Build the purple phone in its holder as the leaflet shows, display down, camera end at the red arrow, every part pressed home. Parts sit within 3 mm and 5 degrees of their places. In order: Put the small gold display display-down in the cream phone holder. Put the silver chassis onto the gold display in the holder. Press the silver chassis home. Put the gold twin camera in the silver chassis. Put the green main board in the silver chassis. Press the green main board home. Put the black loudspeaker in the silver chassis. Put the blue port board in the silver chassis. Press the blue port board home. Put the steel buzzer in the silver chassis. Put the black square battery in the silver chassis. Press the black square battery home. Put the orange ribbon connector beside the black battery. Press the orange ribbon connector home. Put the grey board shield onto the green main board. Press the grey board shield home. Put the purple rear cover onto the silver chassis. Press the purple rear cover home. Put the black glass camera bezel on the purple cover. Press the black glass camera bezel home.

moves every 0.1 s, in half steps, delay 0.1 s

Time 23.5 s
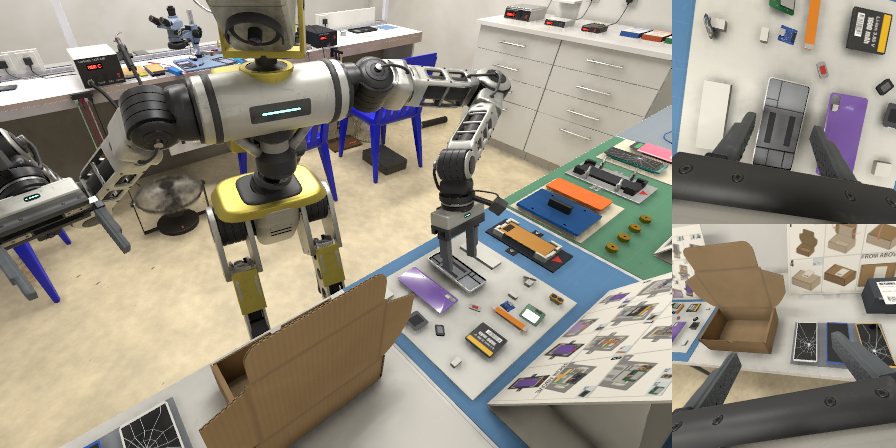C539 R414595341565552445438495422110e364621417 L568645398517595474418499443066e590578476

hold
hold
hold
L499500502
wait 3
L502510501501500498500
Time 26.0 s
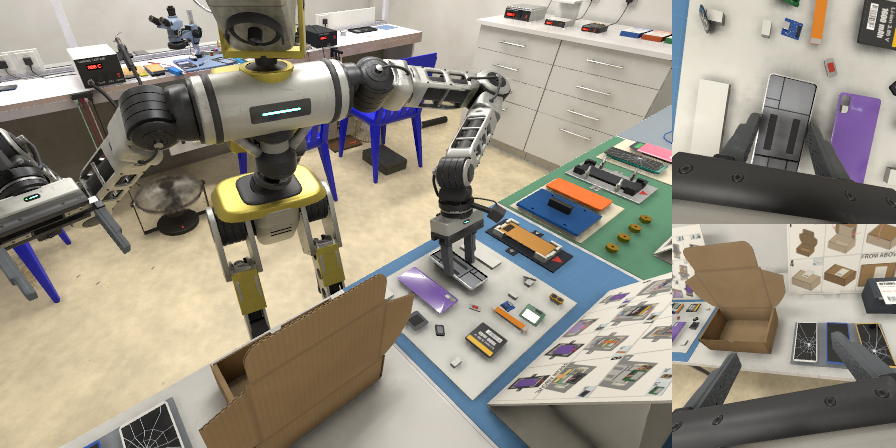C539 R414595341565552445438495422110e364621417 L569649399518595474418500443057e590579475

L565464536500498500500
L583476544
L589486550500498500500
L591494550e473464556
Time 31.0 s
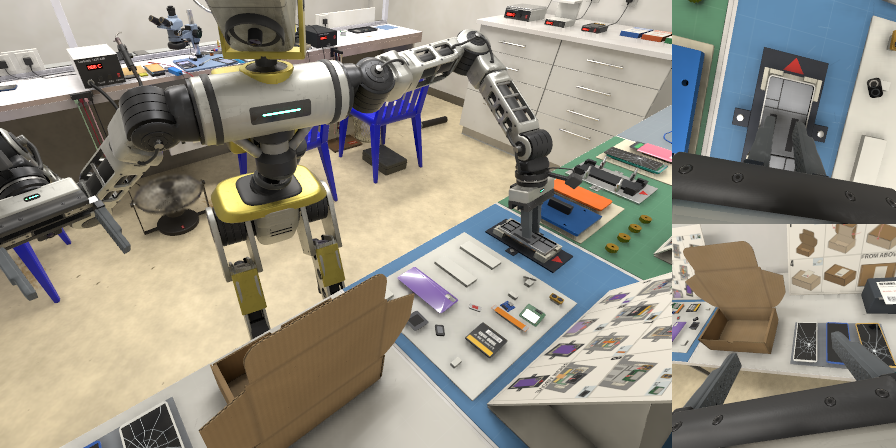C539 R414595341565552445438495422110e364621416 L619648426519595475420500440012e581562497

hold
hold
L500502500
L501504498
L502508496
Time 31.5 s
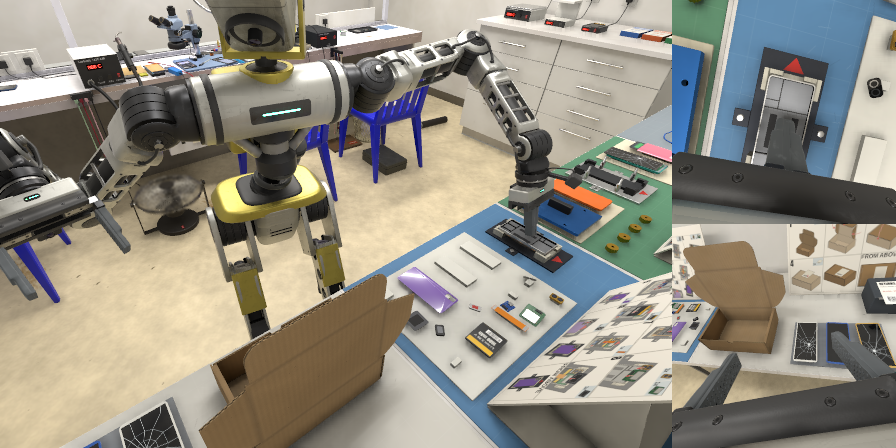C539 R414595341565552445438495422110e364621416 L619648426519595475420500441000e581562497

L503510499
L502510501
L500508500
L500506500
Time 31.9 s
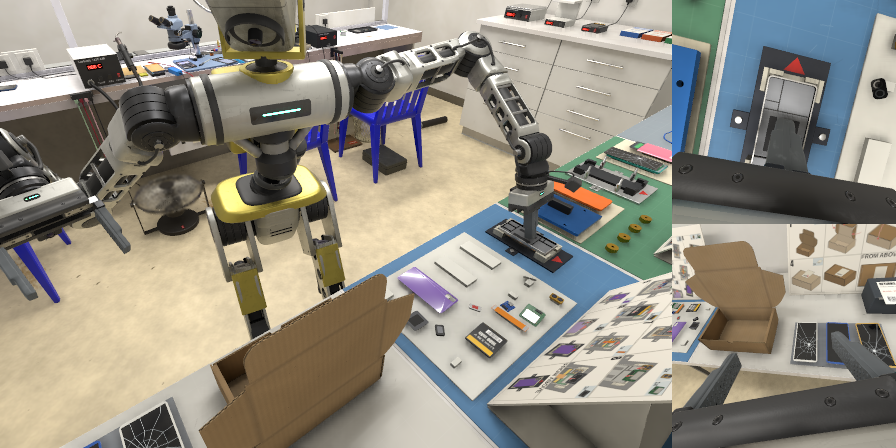C539 R414595341565552445438495422110e364621416 L619650425519595475420500441000e582563496

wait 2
L500510500
L500516500
L500524500
L500530500
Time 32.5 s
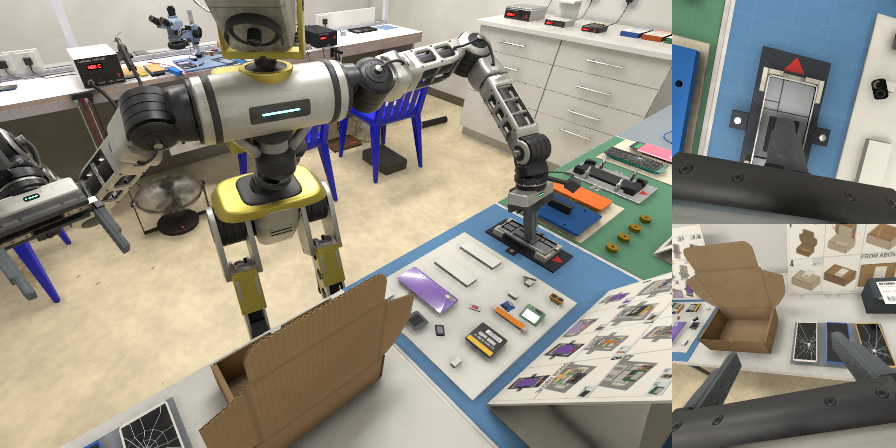C539 R414595341566552445438495422110e364621416 L619650425519595474420500440000e582563496

L500530500
L500528500
L500522500
L500514500
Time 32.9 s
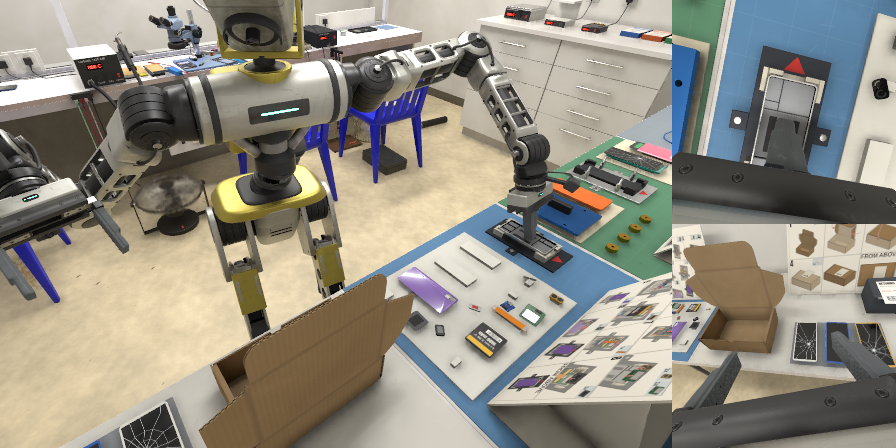C539 R414595341566552445438495422110e364621416 L619651425520595474420500440000e582563496

L500508500
L500504500
hold
L500504500
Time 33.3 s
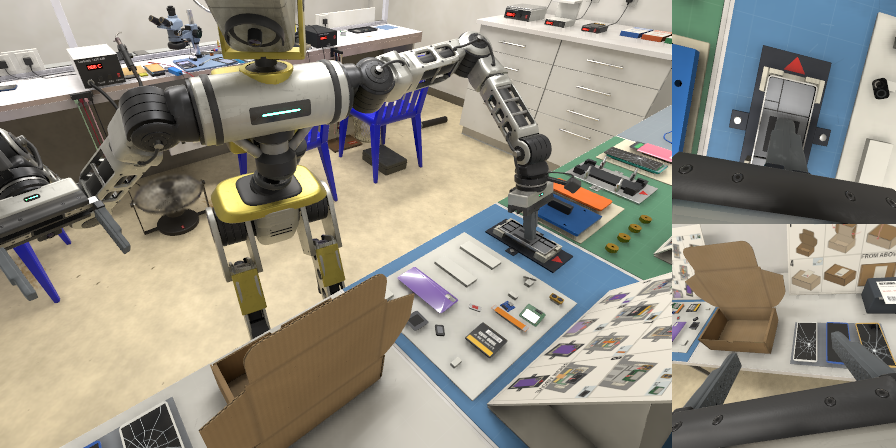C539 R414595341565552445438495422110e364621416 L619651425519595475420500440000e582563496

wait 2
L500492500
L500480500
L500470500
L500470500
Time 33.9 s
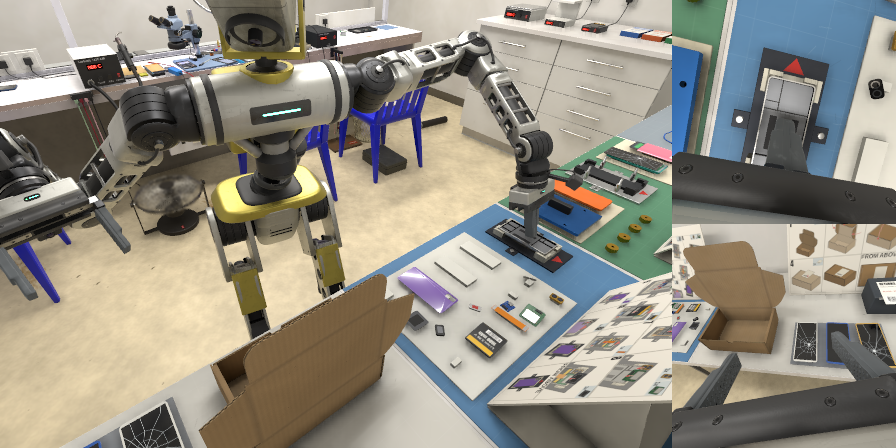C539 R414595341565552445438495422110e364621416 L619648425519595475420500441000e582562497

L500482500
hold
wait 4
L502502501
hold
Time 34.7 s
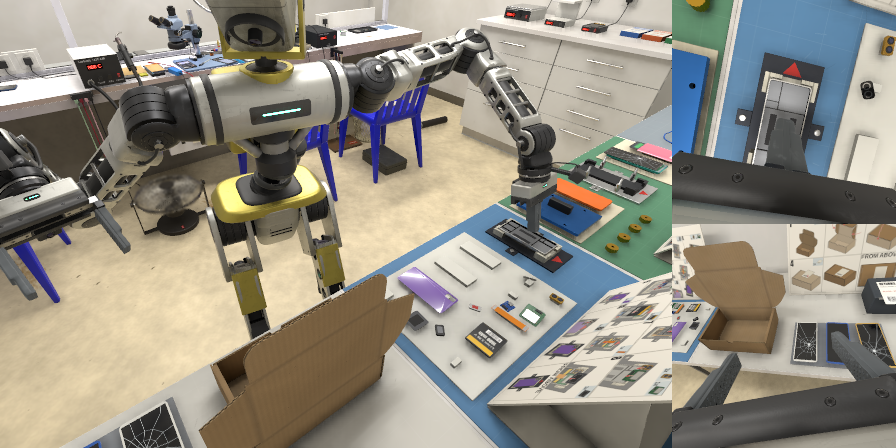C539 R414595341565552445438495422110e364621416 L619645425519595475420500441000e581561498

hold
hold
L500496491500500500523
L499490479
L498486459
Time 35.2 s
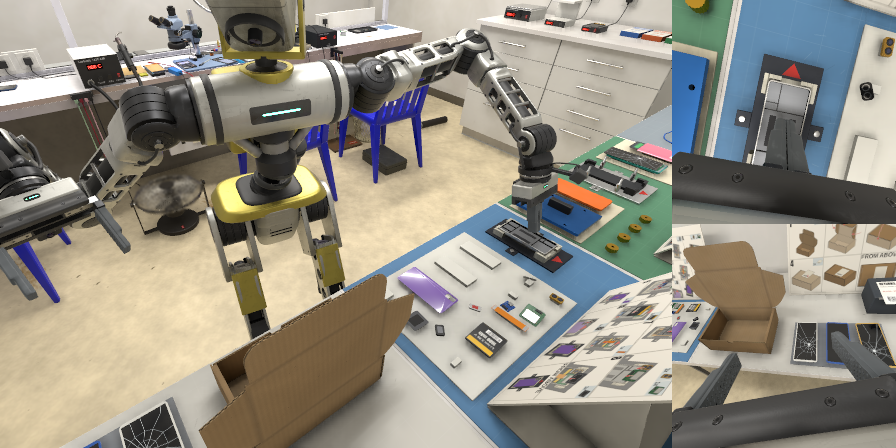C539 R414595341565552445438495422110e364621416 L619644424519595475420500440015e581561498

L496484440498498499500
L496486425497496496500
L497488414497494496500
L495492409498494499500
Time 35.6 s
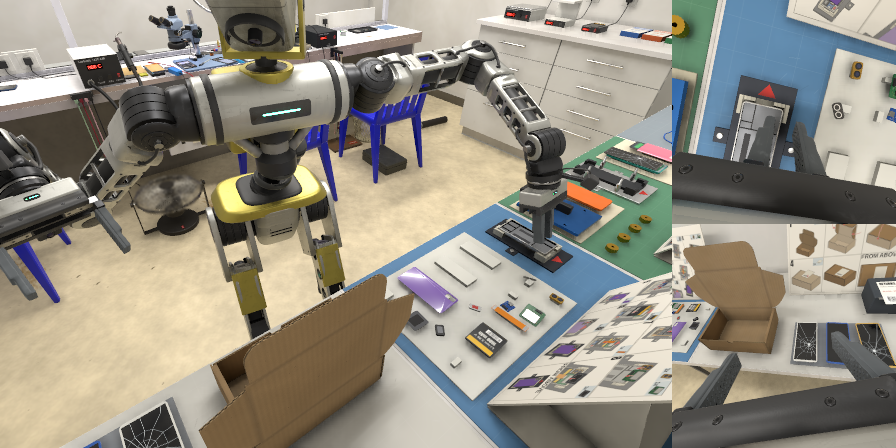C539 R414595341565552445438495422110e364621416 L618641411520594474421500439023e585566492

L495496409498494499500
L495502409498494499500e522540426
L496508412498496499500e518534422
L496512420499496497500
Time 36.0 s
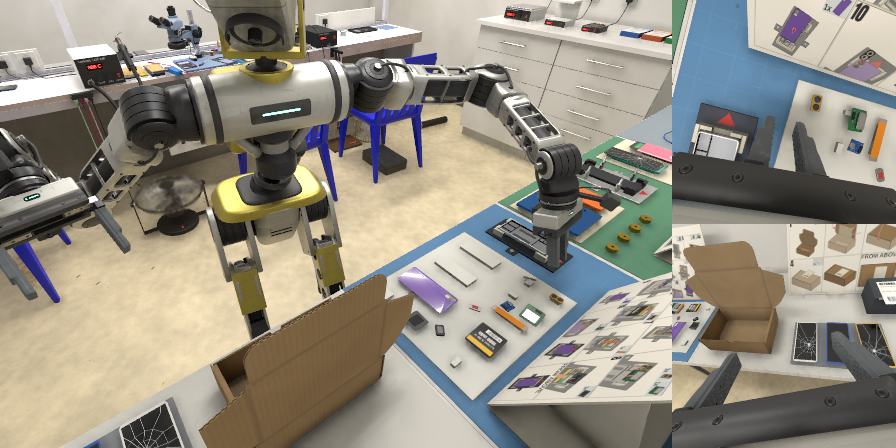C539 R414595341565552445438495422110e364621416 L617641394521594474423500436023e590576477

L495516433
L496514454498498499500
L498512472
hold
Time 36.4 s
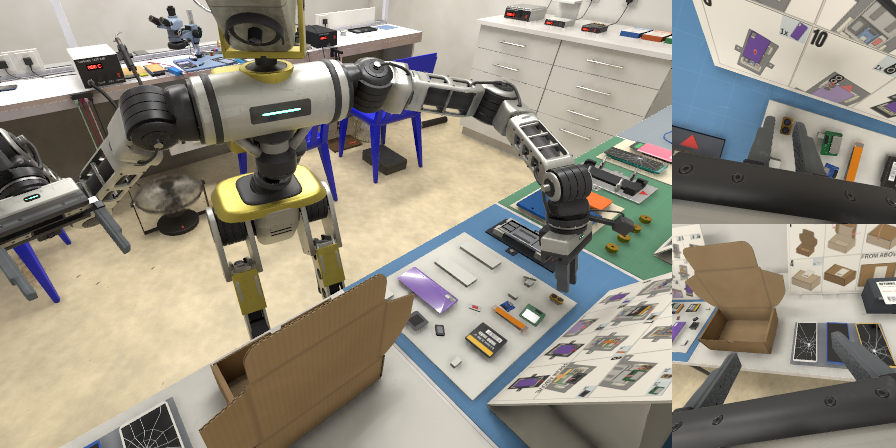C539 R414595341565552445438495422110e364621417 L616644379523594474425500434023e592581464

hold
L500500500
hold
L500502500
L498510499
L498518499500502500500
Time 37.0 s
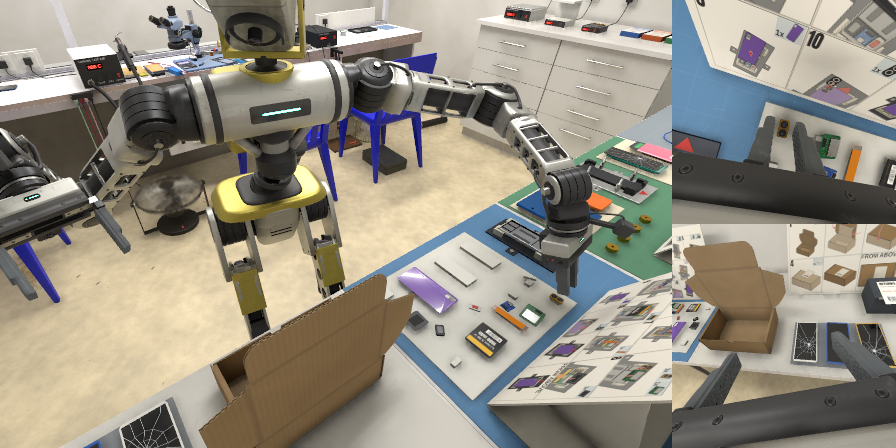C539 R414595341565552445438495422110e364621417 L616644378523594474425500434023e592582463

L497528496
L497530496
L498524499
L499514502
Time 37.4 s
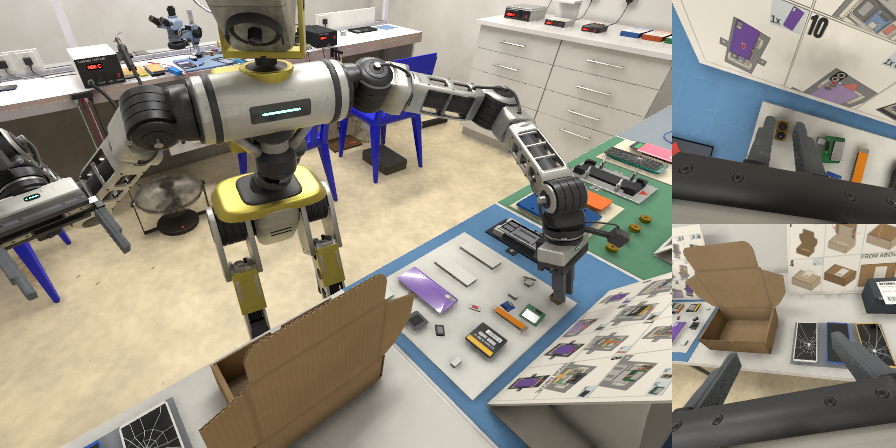C539 R414595341565552445438495422110e364621417 L616650378523594473424500435023e591584462

L500506500
hold
hold
hold
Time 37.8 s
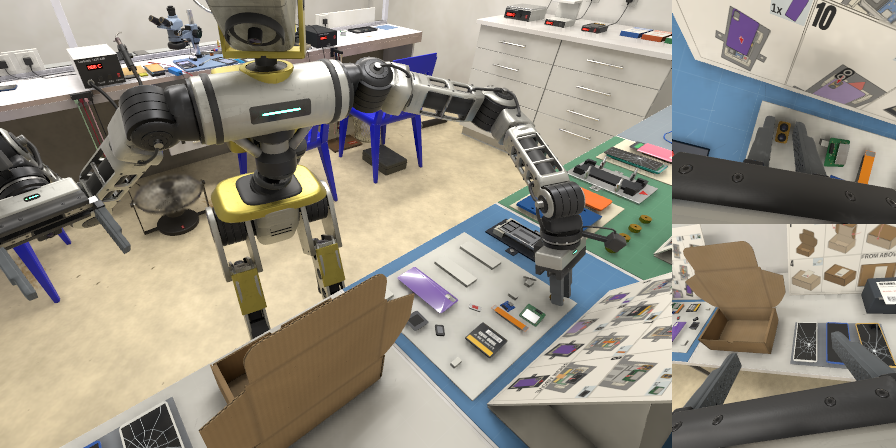C539 R414595341565552445438495422110e364621417 L616652378523594473424500435023e591584462

hold
hold
L500498500
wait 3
L500500500500502500489
hold
